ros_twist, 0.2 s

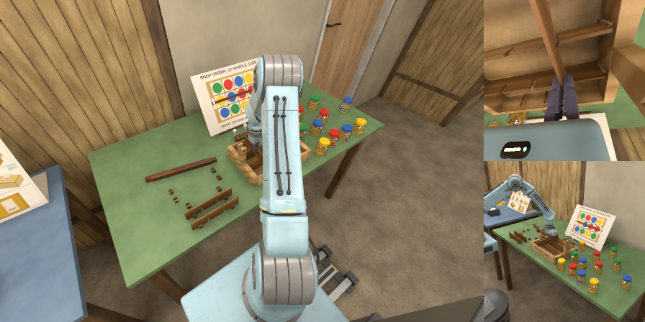R 524 -293 83, -2 -1 -100, 5 100 -1, 3. Base. Camera 5 140 752, 55 -38 -75, -57 -82 0

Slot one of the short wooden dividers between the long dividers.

twist: {linear: {x: 0.000, y: 0.000, z: -0.037}, angular: {x: 0.00, y: 0.00, z: 0.00}}
gripper: {position: 0.000}
cmd_vel: {linear: {x: 0.000, y: 0.000}, angular: {z: 0.00}}
